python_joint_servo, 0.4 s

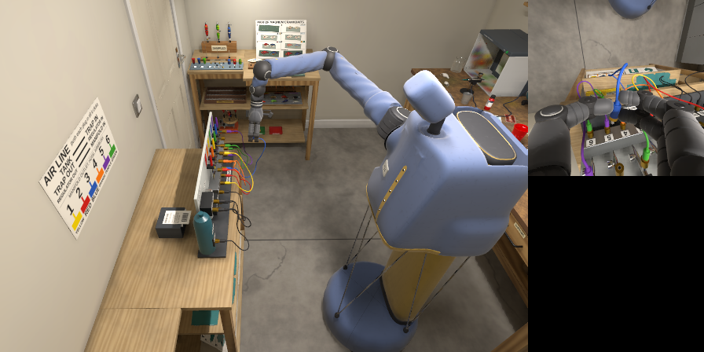R joints 109 70 -99 109 -83 17 47, 688 -452 1024, 8 26 -96, 9 96 26, 5, tips 0 -15 157, 15 12 159, -15 13 160. Torso joints 650. Base. Camera 657 935 2076, -1 -73 -69, -100 1 0
arm.servo_j([1.897, 1.224, -1.725, 1.898, -1.451, 0.300, 0.814])
arm.gripper.move(0.005)
arm.move_thumb(0.000, -0.015, 0.157)
arm.move_index(0.015, 0.012, 0.159)
arm.move_middle(-0.015, 0.013, 0.160)
torso.move(0.650)
base.move(0.000, 0.000, 0.000)

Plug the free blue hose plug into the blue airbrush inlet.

arm.servo_j([2.027, 1.153, -1.881, 1.885, -1.465, 0.284, 0.785])
arm.gripper.move(0.000)
arm.move_thumb(0.000, 0.001, 0.147)
arm.move_index(0.015, -0.002, 0.151)
arm.move_middle(-0.015, -0.002, 0.151)
torso.move(0.651)
